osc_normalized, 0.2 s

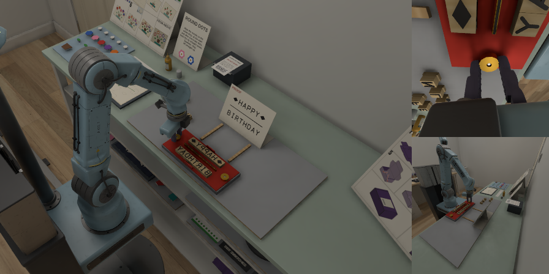R 398 -6 45, 0 -1 -100, -96 -27 0, 24. Camera -190 -774 1087, 46 49 -74, 73 -68 0

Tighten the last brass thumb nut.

[0.005, -0.031, 0.000, 0.004, 0.003, -0.637, 0.56]
